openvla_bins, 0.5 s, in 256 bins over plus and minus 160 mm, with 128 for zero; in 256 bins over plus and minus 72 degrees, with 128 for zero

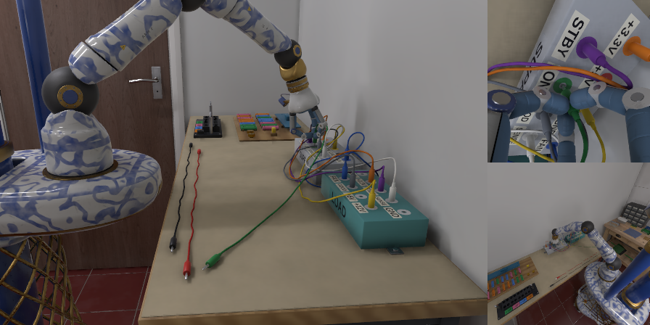R 206 -73 1129, 34 88 32, 94 -35 -3, 6, tips 0 -8 130, 12 4 133, -12 4 133. Base. Camera 1215, 0 -95 -31

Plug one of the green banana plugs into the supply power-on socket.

128 127 127 128 128 128 0 128 128 128 128 128 128 128 128 128 128 128 128
